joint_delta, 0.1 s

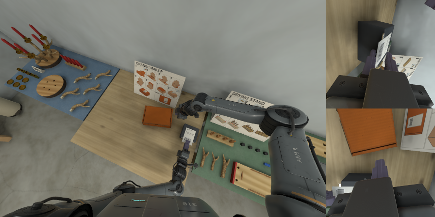R joints 73 31 -108 93 -46 -15 60, 476 -86 156, 15 26 -96, 99 -9 13, 0. L joints -6 -8 -83 58 61 -3 109, 278 -169 84, 88 -31 -35, 33 -12 94, 25. Torso joints 593. Base. Camera 216 3 920, 36 2 -93, 6 -100 0

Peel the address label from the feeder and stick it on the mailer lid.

L500500500500500500500475 B500500500
